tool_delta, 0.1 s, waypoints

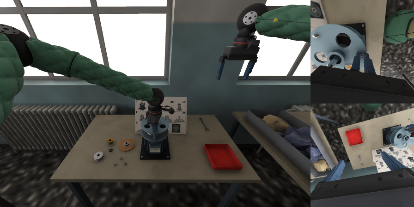R 342 163 509, 0 100 0, -100 0 0, 110. L -2 464 494, 0 100 0, -31 0 -95, 12. Base. Head 0 30. Camera 704, 0 51 86, 100 0 0

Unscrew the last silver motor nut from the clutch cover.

R500500500500500500500 L500500500500500501510 B500500500 E495502
